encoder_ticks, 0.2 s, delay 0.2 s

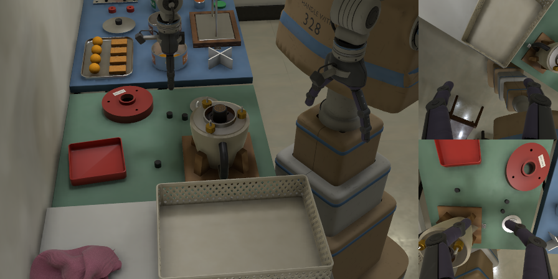R joints 118 45 -119 115 -73 12 -79, 363 -319 207, 1 -1 -100, -56 -83 0, 62, tips 0 -40 146, 0 39 147. L joints 149 27 -119 114 -70 46 -98, 332 222 381, 0 0 -100, 0 -100 0, 126, tips 0 75 146, 0 -74 147. Torso joints 480. Base. Camera 1102 774 1103, -47 -59 -65, -78 63 0
3394,2561,690,3357,1212,2181,1146,62,0,-40,146,0,39,147,3742,2351,690,3341,1253,2568,930,126,0,75,146,0,-74,147,480,0,0,2048

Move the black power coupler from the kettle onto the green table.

3405,2385,752,3404,1248,2230,1378,62,0,-40,146,0,40,147,3742,2352,690,3341,1253,2568,930,126,0,75,146,0,-74,147,480,0,0,2048
